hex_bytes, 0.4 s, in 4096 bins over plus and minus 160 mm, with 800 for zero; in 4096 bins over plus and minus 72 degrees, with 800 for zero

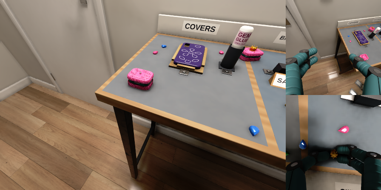R 547 192 310, -1 100 2, -98 -1 20, 15, tips 0 -17 130, 12 15 131, -12 14 130. L -235 -56 307, 51 64 58, 75 -1 -66, 75, tips 0 46 146, 12 -45 147, -12 -45 147. Base. Head -6 45. Camera 192, 0 70 71, 100 0 0

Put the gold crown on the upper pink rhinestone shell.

8008008008077F9800FAF8008408028007B67FF8007C8808800800800800800800678800800800800800800800800800800800800800800
